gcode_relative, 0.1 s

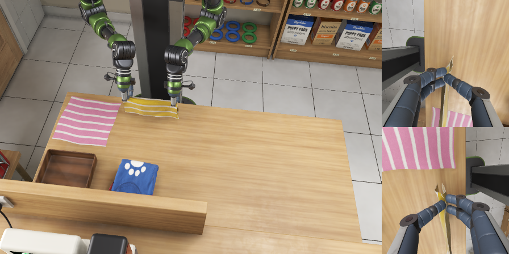R 329 -71 144, -11 0 -99, -99 1 11, 0, tips 0 -8 143, 12 9 145, -12 8 145. L 330 139 144, -10 0 -99, 99 -1 -10, 0, tips 0 6 142, 12 -6 145, -12 -7 144. Base. Camera 1273 261 1356, -56 -3 -83, -10 99 4

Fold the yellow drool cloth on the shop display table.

T1 G91 G1 X2.9 Y0.3 Z-3.5 A-0.1 B0.6 C0.0 S0.0
T2 G91 G1 X2.9 Y0.1 Z-3.0 A0.0 B0.7 C0.0 S0.0
